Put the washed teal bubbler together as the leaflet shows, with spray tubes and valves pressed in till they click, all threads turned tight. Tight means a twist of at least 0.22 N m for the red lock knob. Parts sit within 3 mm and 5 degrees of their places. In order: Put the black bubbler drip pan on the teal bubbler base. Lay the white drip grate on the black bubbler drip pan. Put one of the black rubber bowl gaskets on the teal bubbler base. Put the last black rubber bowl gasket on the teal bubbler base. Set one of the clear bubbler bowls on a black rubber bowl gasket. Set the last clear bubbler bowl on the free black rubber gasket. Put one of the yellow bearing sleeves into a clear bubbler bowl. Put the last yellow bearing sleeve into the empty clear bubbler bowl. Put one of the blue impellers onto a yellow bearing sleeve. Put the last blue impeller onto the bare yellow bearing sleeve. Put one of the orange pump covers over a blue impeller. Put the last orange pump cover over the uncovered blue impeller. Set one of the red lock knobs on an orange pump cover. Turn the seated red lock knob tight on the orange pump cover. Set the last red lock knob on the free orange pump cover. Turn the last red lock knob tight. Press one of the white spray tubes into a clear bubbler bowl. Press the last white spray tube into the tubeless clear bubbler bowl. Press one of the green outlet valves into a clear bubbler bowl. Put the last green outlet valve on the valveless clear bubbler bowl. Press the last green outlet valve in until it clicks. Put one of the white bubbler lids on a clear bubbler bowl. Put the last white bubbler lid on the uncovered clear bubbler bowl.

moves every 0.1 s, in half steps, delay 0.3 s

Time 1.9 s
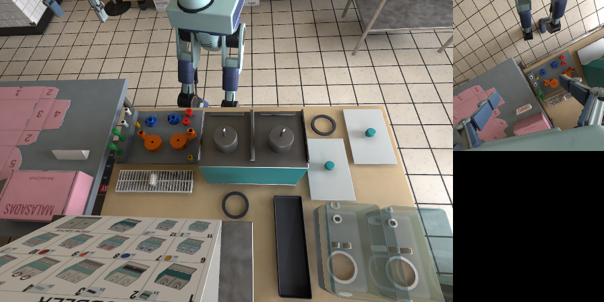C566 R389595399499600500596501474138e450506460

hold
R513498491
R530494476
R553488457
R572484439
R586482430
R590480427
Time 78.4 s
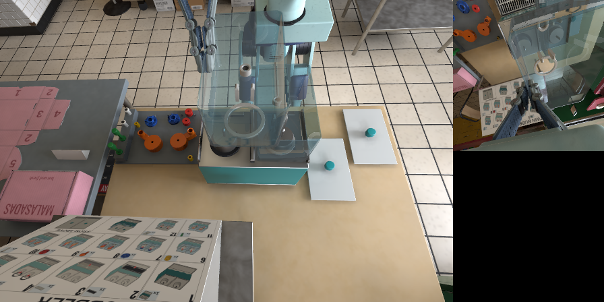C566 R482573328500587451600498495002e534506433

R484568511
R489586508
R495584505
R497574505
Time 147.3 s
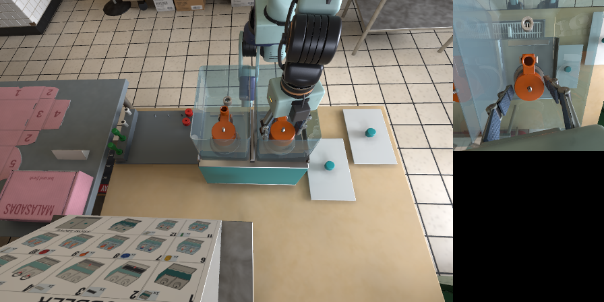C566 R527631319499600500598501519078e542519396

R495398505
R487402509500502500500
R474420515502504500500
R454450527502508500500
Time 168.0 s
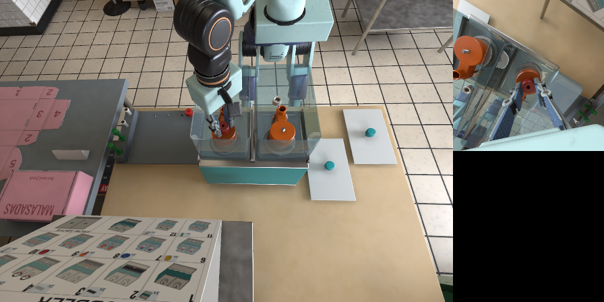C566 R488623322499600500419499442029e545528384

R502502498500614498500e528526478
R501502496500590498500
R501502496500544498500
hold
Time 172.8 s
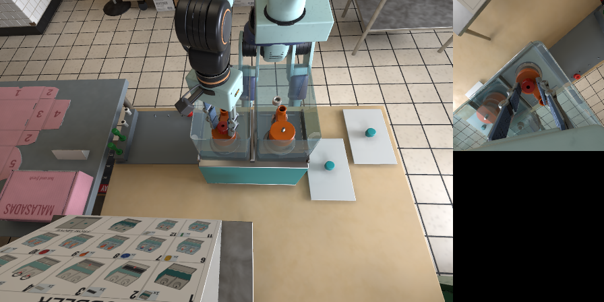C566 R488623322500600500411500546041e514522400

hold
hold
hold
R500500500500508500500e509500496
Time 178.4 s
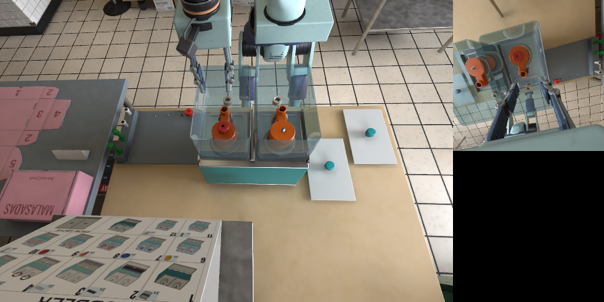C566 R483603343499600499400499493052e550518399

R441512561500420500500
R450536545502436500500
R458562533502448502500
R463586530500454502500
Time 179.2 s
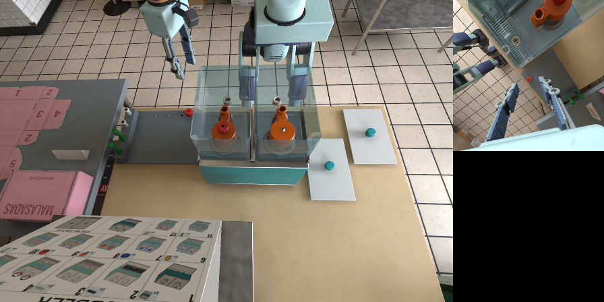C566 R460616368500600500462500407052e533513408

R465606529498458502500
R470610524500466502500
R477608517500474500500
R480608514500478500500
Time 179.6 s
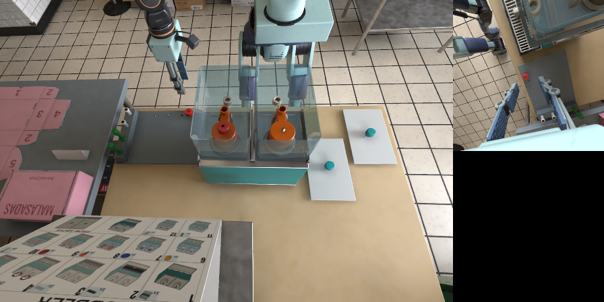C566 R453636374499600500491500400052e523519401

R482606514498482502500e444552472
R485588509498486502500
R491562506500490502500
R496530503
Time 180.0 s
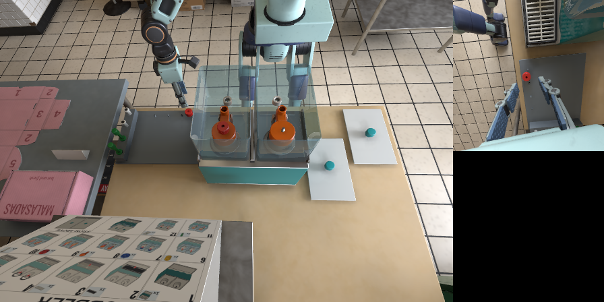C566 R447664379500600501515501401052e508529394

R500510502498498500500
R500498500
hold
hold
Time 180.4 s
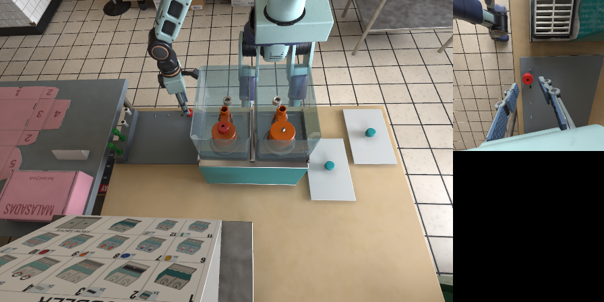C566 R445675380499600500521501402052e501537390

hold
R500520502
R503538504
R503546504
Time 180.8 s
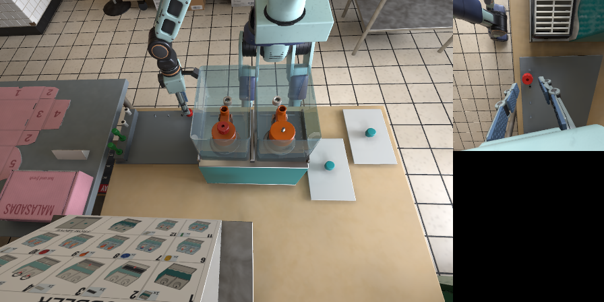C566 R445675380499600500521500402052e500537391

R500542502
R500532500
R498522500
hold
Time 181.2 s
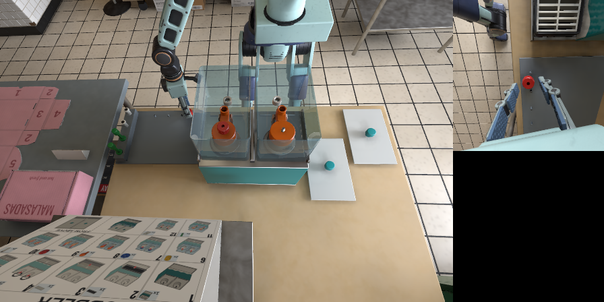C566 R446683381499600500521500402052e497541390

hold
R500500500
hold
R500500500500500500460
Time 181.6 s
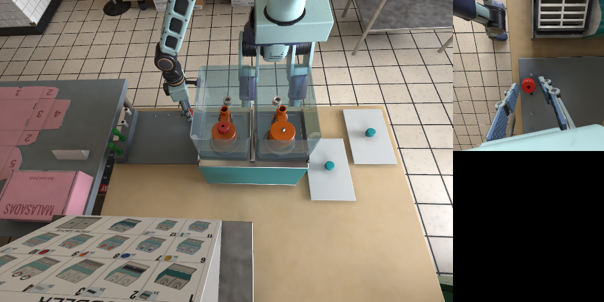C566 R445687381499600500521500402052e495544389

R500500500500500500460
R500500500500500500460
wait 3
R500500500500500500460
R500500500500500500464
hold
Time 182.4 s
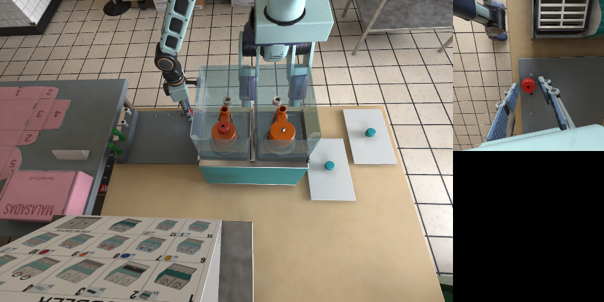C566 R445687381499600500521500402048e495544389

hold
hold
hold
R504478501500496500500
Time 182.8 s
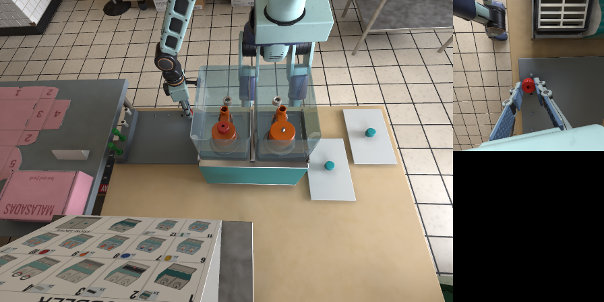C566 R445687381499600500521500402030e495544389

R510456500500492500500
R520432500500482500500
R531418502502470500500
R539402502502462500500
R545398501502458498500
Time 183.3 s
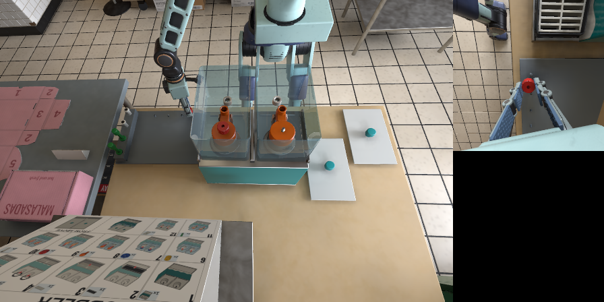C566 R446682381499600499524500403029e497540390

R545398503502456498500
R545398503502456498500
R549398502502454500500
R553400502502450500500
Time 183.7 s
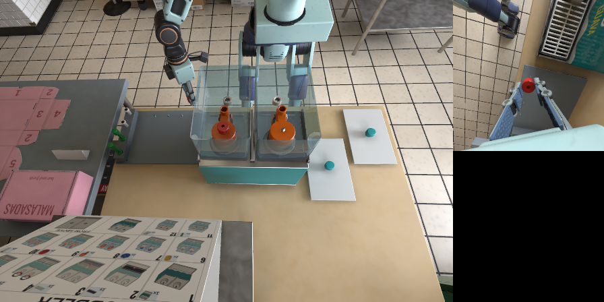C566 R453665381499600499545500411029e510525399

R564408502502440498500
R574422502502428498500
R584428500502418500500
R587432497502418500500
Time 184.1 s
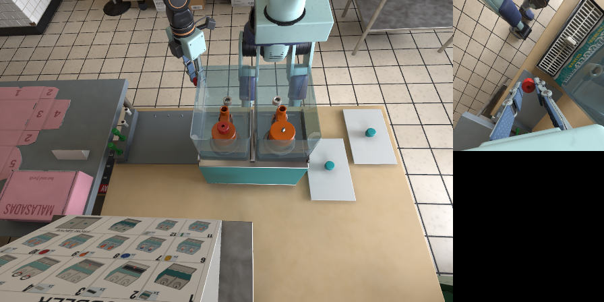C566 R465640381499600500576501435029e524512414

R586432491502416498500
R584432483502416498500
R580432474502416498500
R577434466502416498500
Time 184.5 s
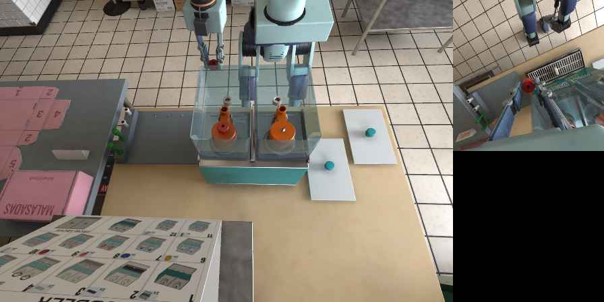C566 R482623381498600500599502487029e536506434

R575436455500414498500
R570444443500412498500
R566462430502408498500
R560484421502404498500
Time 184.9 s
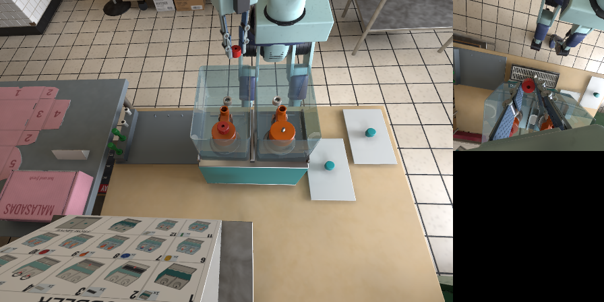C566 R500608376498600500587501549029e542505446

R552506410500400498500
R543522406498400498500
R532536404498400498500
R526544405498402498500
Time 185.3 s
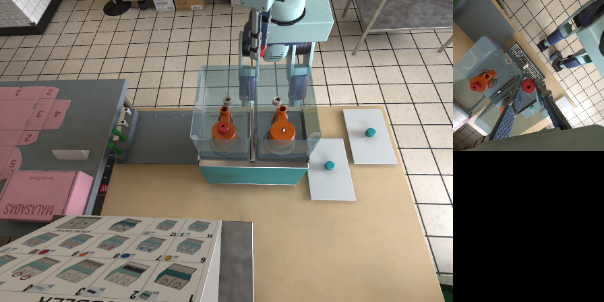C566 R514600362499600501536499593029e542505442

R523546408498408498500
R521546410498412498500
R517542423498424500500
R512534438498438500500
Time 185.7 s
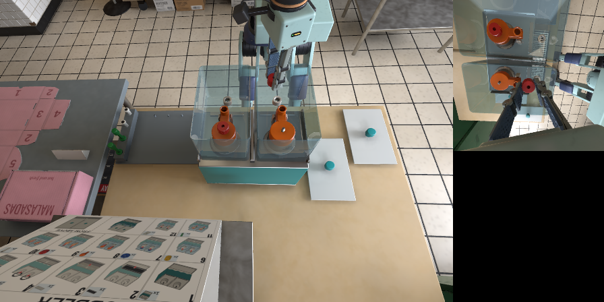C566 R522607342499600501463499593029e541508422

R509524451498450498500
R507520462498462498500
R506512478498478500500
hold
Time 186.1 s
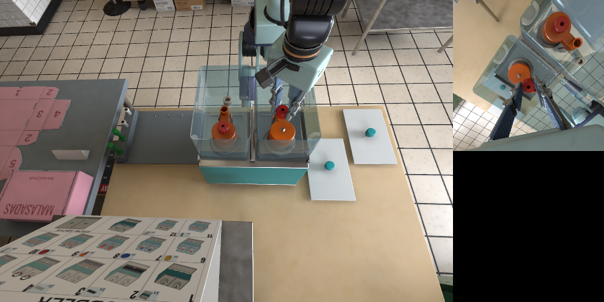C566 R527616325499600501418498557029e540514405

hold
hold
hold
hold
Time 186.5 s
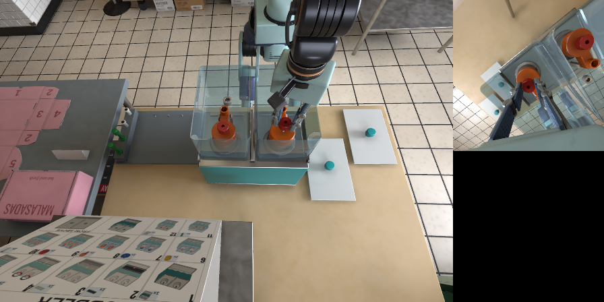C566 R528618320499600501409499541029e539516401

R498500498500482500500
R498504498500468500500
R500510500500478500500
R500516500
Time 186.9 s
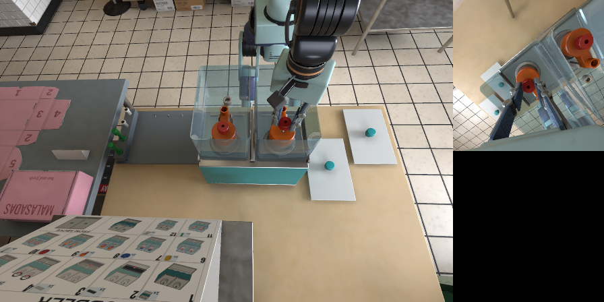C566 R528618320499600500408499540029e539516401

R500520500
R498522500
R498516500
hold
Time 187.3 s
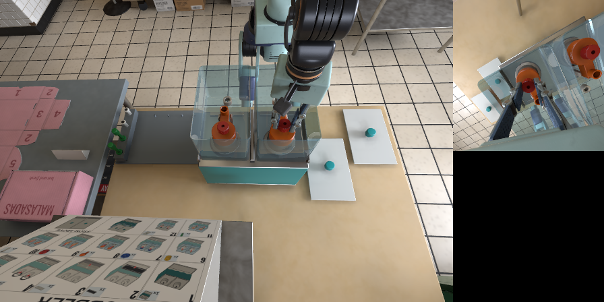C566 R528620320499600500404499527029e538517400

hold
R498508500500548500500
R500508500500596500500e523502493
R500508500502614500500
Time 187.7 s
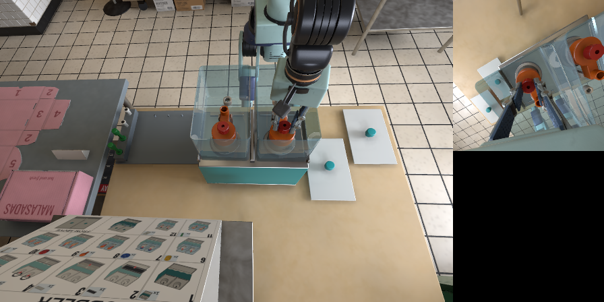C566 R528622320499600500404499527029e537517400

R500508500502616500500
R500508500500616500500
R500508500500618500500
R500508498502614500500
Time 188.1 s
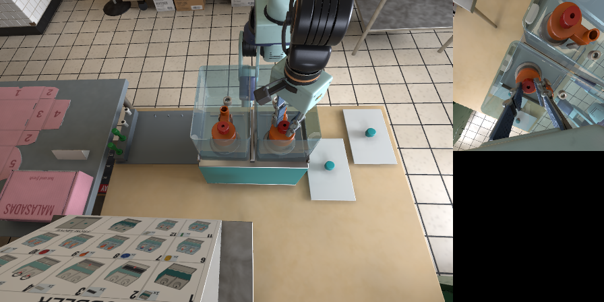C566 R528622320500600500440500580029e541517399

R500508498500614500500
R502508498500614500500e527504495
R502508498500616500500e531506492
R502508498500616500500
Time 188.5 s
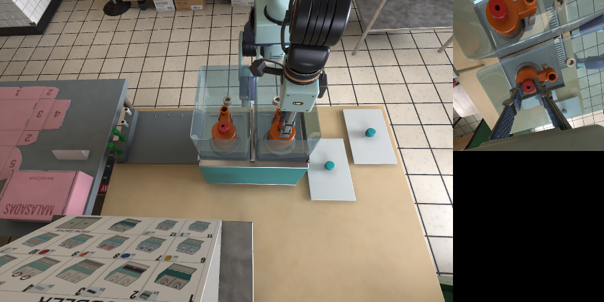C566 R528622320500600499522501598029e545517399

R500508498500618500500
R500508498500614500500
R500508498500618498500
R502508498500618498500e533512490
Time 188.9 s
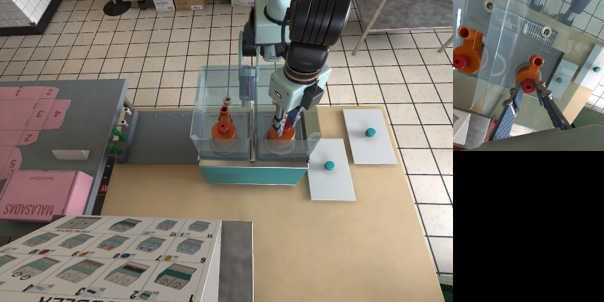C566 R528622320499600499588501547029e550518398

R502508498500616500500
R502508498500616500500
R500508498500616498500
R500508498500616500500
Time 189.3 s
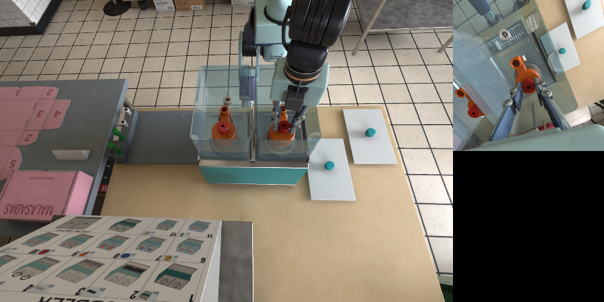C566 R528622320499600499593500464029e556519397

R500508498500618500500
R500508498500614500500e538522484
R502508498500614500500e542524484
R502508498500616500500e540524484
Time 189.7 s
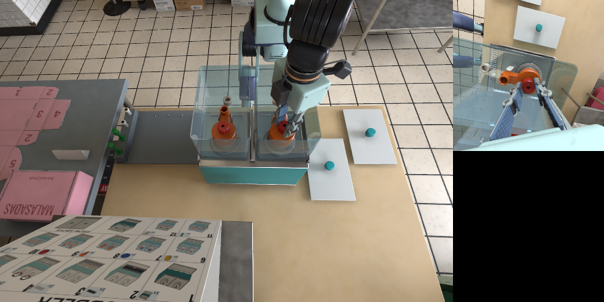C566 R528622320498600499533500406029e562522396

R502510498500616500500e537526482
R502510498500616500500e537530482
R502510498500616500500e537532480
R502510498500616500500e535534481
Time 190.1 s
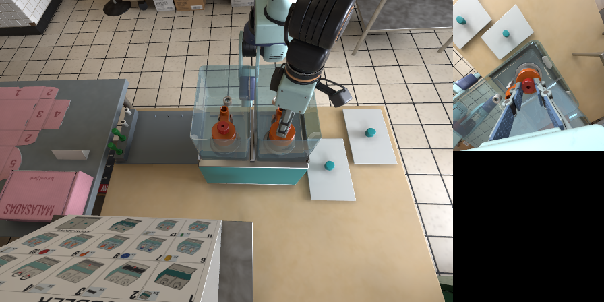C566 R528622320498600499451499413029e570526393

R502510498502616500500e535536481
R501510496502616498500e533538479
R502510498500608498500
R502508498500568500500
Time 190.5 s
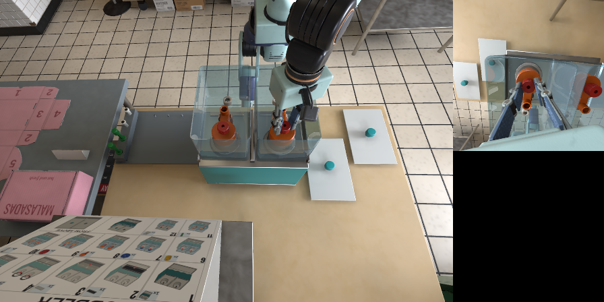C566 R528622320498600500405498470029e577531390

hold
R502508498500504500500
hold
R502508498500502500511
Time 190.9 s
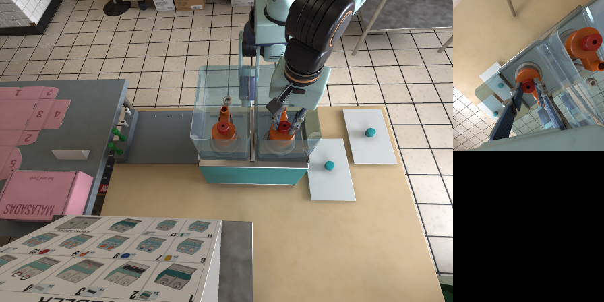C566 R528622320499600500409499541029e583537387

hold
R502506498500500500500
hold
R500500500500492500500
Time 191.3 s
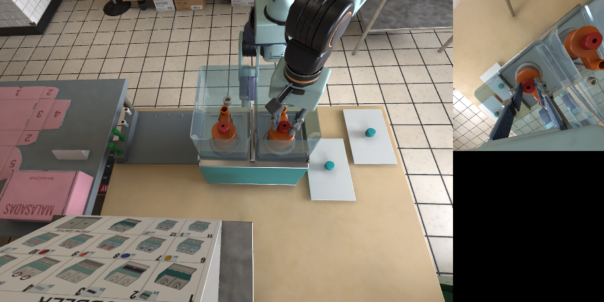C566 R528623320499600500409499542032e583538387

R500500500500452500500
R500500500500410500500
R500498500500390500500
R500498500498388500500e472472516
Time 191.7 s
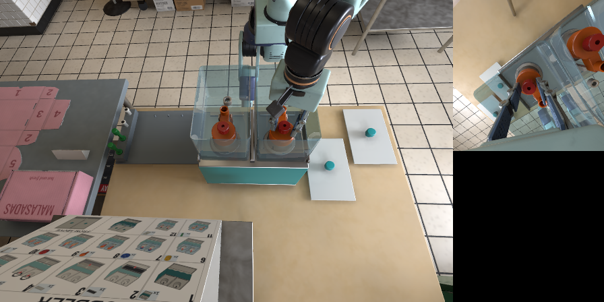C566 R528624320499600501407499536041e583538387

R500500500498386500500
R500500500500384500500
R500498500500386500500
R500500500498388500500
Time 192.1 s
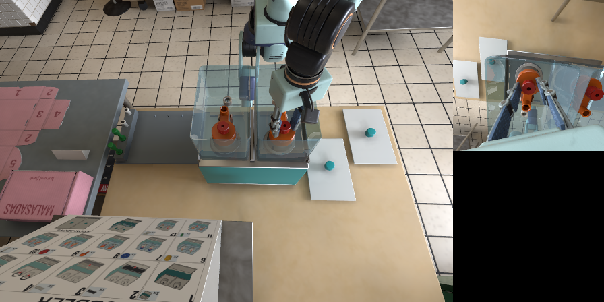C566 R528624320499600500410499457041e577532390

R500500500498386500500
R500500500500388502500
R500500500500388502500e473486507
R500498500500386500500
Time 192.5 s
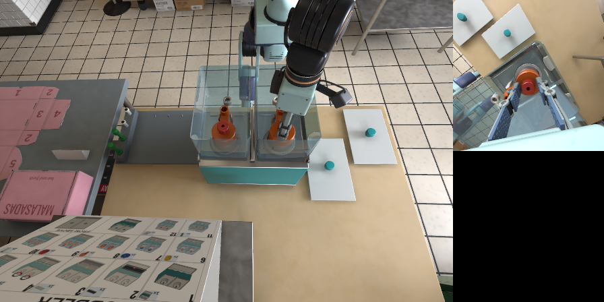C566 R528624319499600499475499403041e569526393

R500500500500384500500
R498500500500388500500
R500500500500386500500
R500498500500386500500
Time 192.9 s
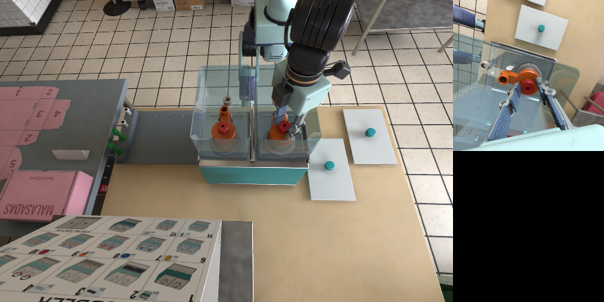C566 R528623319498600499556500417041e562522395

R500500500500386500500
R500500500500388500500e480496502
R500500500500388500500
R502500502500386500500
